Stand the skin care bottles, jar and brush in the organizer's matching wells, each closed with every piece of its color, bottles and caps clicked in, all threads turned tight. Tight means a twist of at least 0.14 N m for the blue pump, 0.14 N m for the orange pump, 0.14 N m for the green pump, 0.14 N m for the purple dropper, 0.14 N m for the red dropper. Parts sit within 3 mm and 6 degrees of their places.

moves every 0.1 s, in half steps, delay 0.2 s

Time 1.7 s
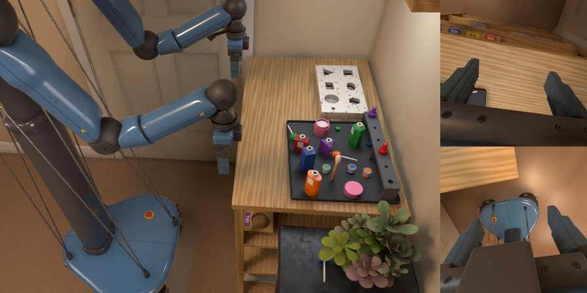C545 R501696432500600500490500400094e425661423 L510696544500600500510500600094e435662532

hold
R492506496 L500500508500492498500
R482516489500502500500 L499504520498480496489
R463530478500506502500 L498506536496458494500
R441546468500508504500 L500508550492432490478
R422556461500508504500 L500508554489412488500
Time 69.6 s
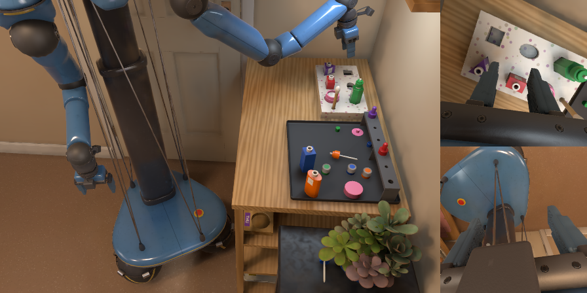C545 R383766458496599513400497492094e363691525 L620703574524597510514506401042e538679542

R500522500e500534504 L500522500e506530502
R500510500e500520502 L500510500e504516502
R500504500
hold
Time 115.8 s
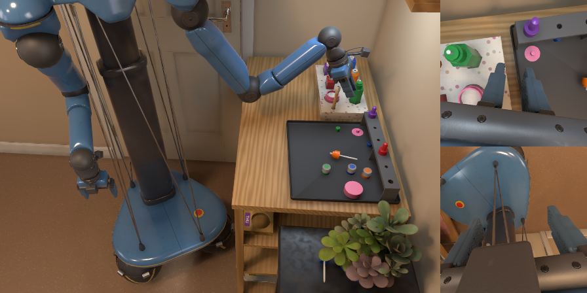C545 R383772458496599513400497492094e363699525 L613713519546587484463502407026e520706523

L531578469500500500500
L527558485
L518534493
L510516498
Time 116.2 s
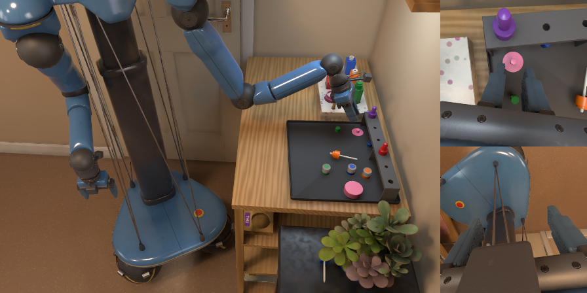C545 R383772458496599513400497492094e363699525 L618730508546587483465500406026e516708518

hold
hold
hold
hold
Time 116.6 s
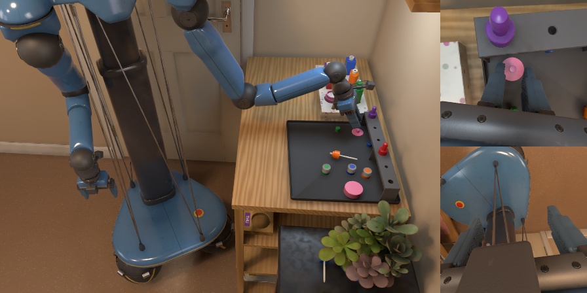C545 R383772458496599513400497492094e363699525 L620735507547587483465500406026e516707518

L506512498
L514526495
L516528493
L514524495500500500482
L508514498
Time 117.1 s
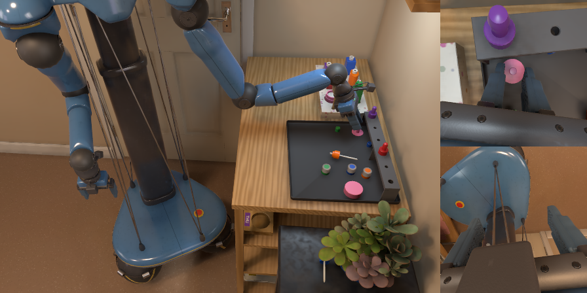C545 R383772458496599513400497492094e363699525 L622739506546587483465500406026e518707518

hold
hold
hold
hold
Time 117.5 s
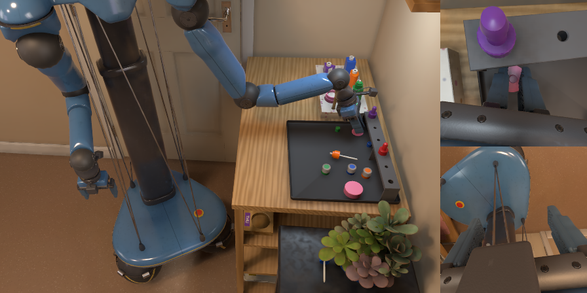C545 R383772458496599513400497492094e363699525 L624741506547587483465500406011e518707518

L498498500
L494488502
L486474505
L476452509
L463432514
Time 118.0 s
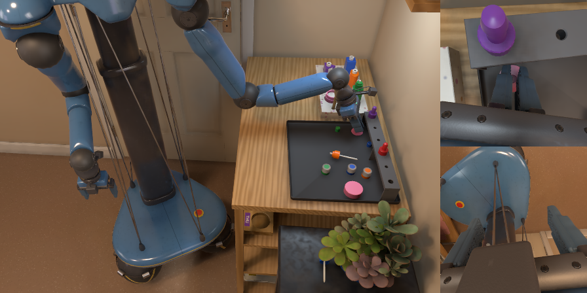C545 R383772458496599513400497492094e363699525 L623740506546587483465500406011e518707518

L453414524
L447400532500500500500
L448396542
L452400552
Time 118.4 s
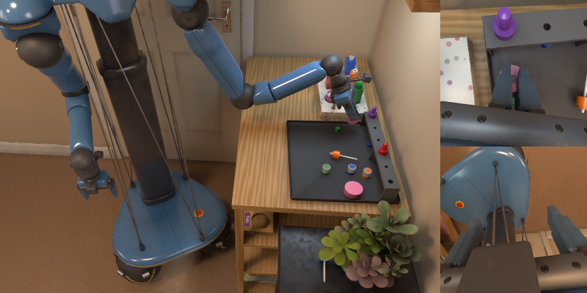C545 R383772458496599513400497492094e363699525 L614723510547587483465500406011e515708520

L463418563
L477440575
L492470588
L506500594500498500500
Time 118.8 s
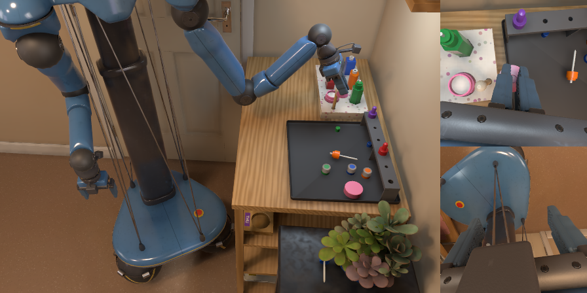C545 R383772458496599513400497492094e363699525 L605705520547586483465500406011e518707524

L510538585
L509568568
L506584544
L503584522
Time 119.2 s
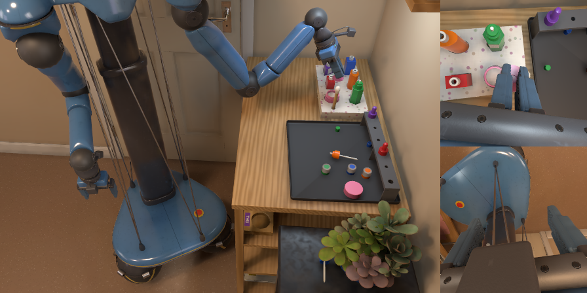C545 R383772458496599513400497492094e363699525 L605705540547586483466500406011e519705532

L500566508
L500544502
L500520500
L500504500
